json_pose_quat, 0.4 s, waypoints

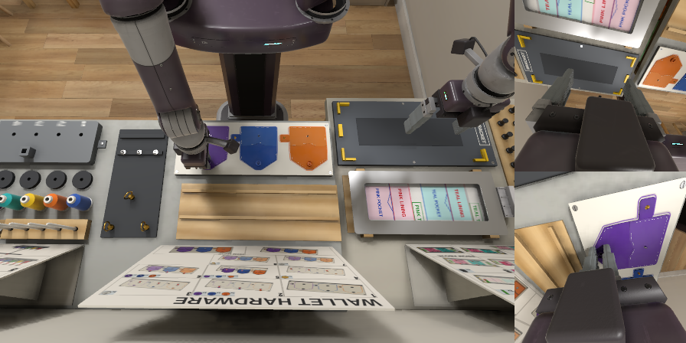R 408 -102 32, 0 0 -100, -100 -1 0, 14. L 378 412 177, 0 0 -100, 0 -100 0, 94. Base. Camera 654 41 682, -32 -1 -95, -1 100 0
{"right": {"position": [0.408, -0.102, 0.032], "rotation": [0.001, -0.709, 0.705, 0.002], "gripper": 0.014}, "left": {"position": [0.378, 0.412, 0.177], "rotation": [0.001, 1.000, 0.000, -0.001], "gripper": 0.094}, "base": [0.000, 0.000, 0.000]}

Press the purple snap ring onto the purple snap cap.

{"right": {"position": [0.408, -0.101, 0.029], "rotation": [0.002, -0.709, 0.705, 0.002], "gripper": 0.000}, "left": {"rotation": [0.000, 1.000, 0.000, -0.001]}}
